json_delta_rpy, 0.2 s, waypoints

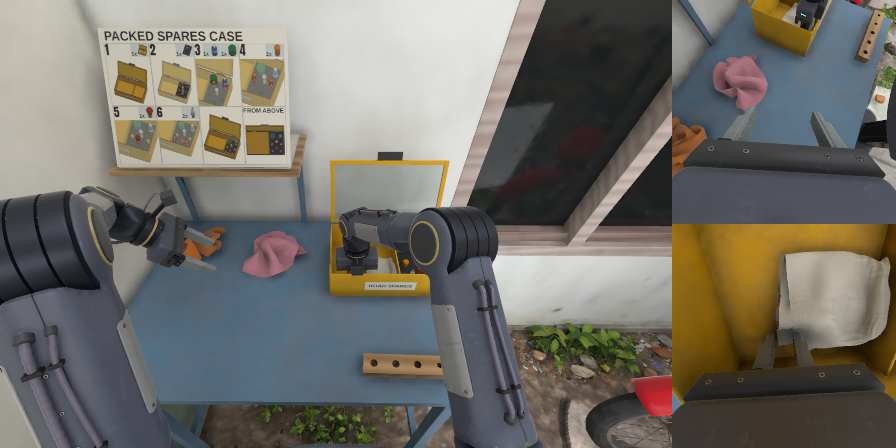R 573 -60 21, 0 -5 -100, 0 -100 5, 25. L 503 297 206, 22 -60 -77, -94 -35 0, 79. Base. Head 0 41. Camera 58 1 697, 75 0 -66, 0 -100 0

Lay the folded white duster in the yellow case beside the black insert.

{"right": {"position": {"x": 0.0, "y": -0.4, "z": -2.9}}, "left": {"position": {"x": 0.0, "y": -0.1, "z": 0.0}}, "base": {"forward": 0.0, "left": -0.2, "turn_left": 0.0}}
